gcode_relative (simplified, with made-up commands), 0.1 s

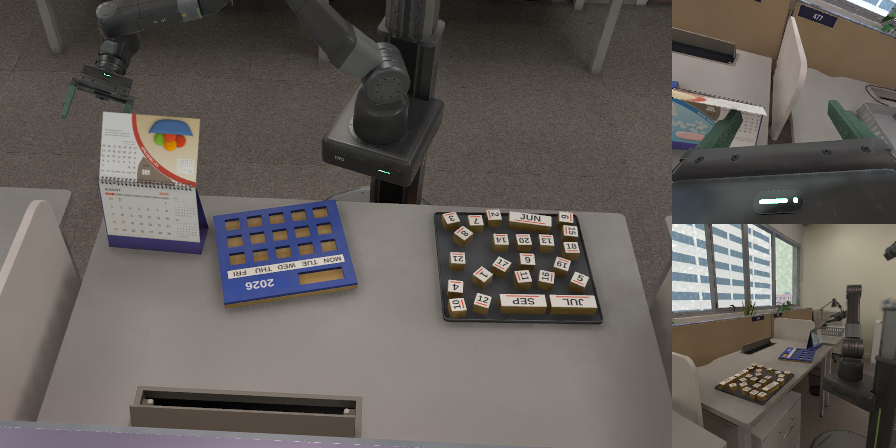R 582 -495 277, 92 20 -34, 32 -88 36, 110. Base. Camera 1607 509 1448, -61 -25 -75, -39 92 1

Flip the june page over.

G91 G1 X17.0 Y5.6 Z6.6 A0.1 B0.1 C0.5 S109.9
